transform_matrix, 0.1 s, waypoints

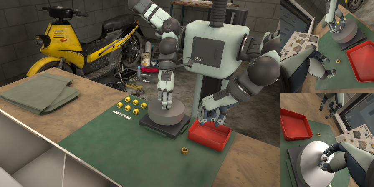R 506 5 95, 1 -1 -100, 91 42 0, 28, tips 13 21 104, 20 61 105, 5 61 104, -9 34 55. L 577 182 128, 0 0 -100, -43 90 0, 17, tips 13 -19 104, 13 -60 106, 6 -36 62, -9 -34 55. Base. Camera 1122 312 519, -72 -49 -49, -57 82 1
right matrix: -0.424 0.905 0.006 0.506 0.905 0.424 -0.012 0.005 -0.014 0.000 -1.000 0.095; gripper: 0.028; thumb: 0.013 0.021 0.104; index: 0.020 0.061 0.105; middle: 0.005 0.061 0.104; ring: -0.009 0.034 0.055
left matrix: -0.904 -0.427 0.001 0.577 -0.427 0.904 0.000 0.182 -0.001 0.000 -1.000 0.128; gripper: 0.017; thumb: 0.013 -0.019 0.104; index: 0.013 -0.060 0.106; middle: 0.006 -0.036 0.062; ring: -0.009 -0.034 0.055
base: 0.000 0.000 0.000

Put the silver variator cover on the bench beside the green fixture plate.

right matrix: -0.428 0.903 0.013 0.507 0.903 0.429 -0.015 0.005 -0.019 0.005 -1.000 0.094; gripper: 0.025; thumb: 0.013 0.017 0.104; index: 0.020 0.054 0.105; middle: 0.005 0.054 0.105
left matrix: -0.904 -0.427 -0.002 0.578 -0.427 0.904 -0.008 0.183 0.005 -0.006 -1.000 0.128
